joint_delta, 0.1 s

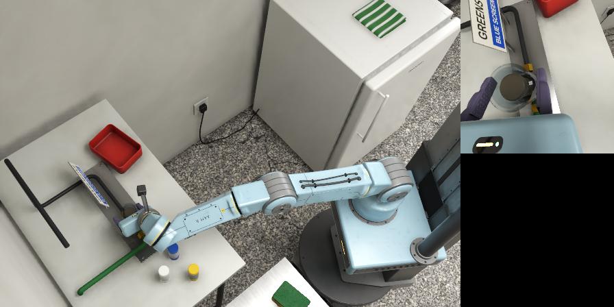R joints -9 67 4 39 144 -81 116, 829 -6 107, 36 -70 -61, -89 -46 0, 66. Torso joints 461. Base. Camera 707 643 1583, -11 -48 -87, -99 13 5

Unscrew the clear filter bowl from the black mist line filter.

R498513501474512477502462
